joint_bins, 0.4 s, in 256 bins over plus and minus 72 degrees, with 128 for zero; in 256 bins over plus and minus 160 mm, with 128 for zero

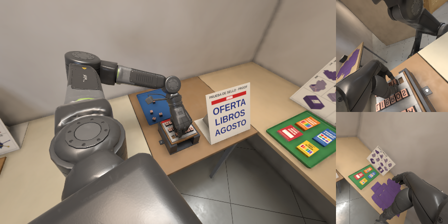R joints 133 21 -81 42 -94 101 -159, 539 -216 647, 0 0 -100, 100 0 0, 96, tips 15 -12 123, 21 106 124, 4 106 125, -13 107 122, -28 104 102. L joints 80 83 -101 111 121 -64 -88, 294 321 102, 0 -1 -100, 20 98 0, 6, tips 15 -32 124, 16 -59 125, 7 -45 63, -10 -43 56, -22 -42 51. Torso joints 381. Base. Head 52 47. Camera 41 65 624, 42 54 -73, 79 -61 0

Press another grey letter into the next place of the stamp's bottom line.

128 128 128 127 128 128 128 255 128 128 128 128 128 128 128 128 128 128 128 128 128 128 128 134 126 117 126 129 132 124 0 128 127 128 128 130 127 128 128 128 128 128 128 128 128 128 128 128 128 128 128 128
